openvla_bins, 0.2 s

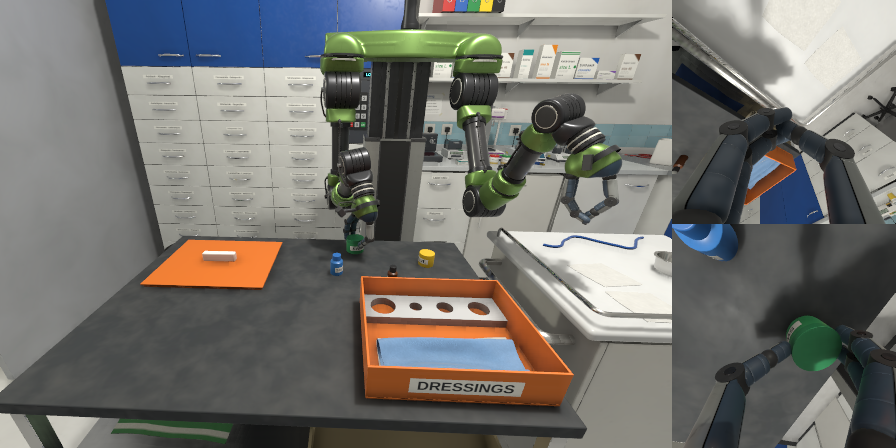R 72 59 878, -5 89 45, -47 -42 78, 45, tips 0 0 141, 12 62 146, -12 62 146. L 533 -13 647, 2 98 18, 62 13 -77, 0, tips 0 0 140, 12 0 144, -12 4 142. Base. Camera 1318, 1 -92 -39

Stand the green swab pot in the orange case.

128 114 122 128 128 128 60 128 131 126 128 125 128 128 126 128 128 128 128 128 128 128 0 128 128 128 128 128 128 128 128 128 128 128 128
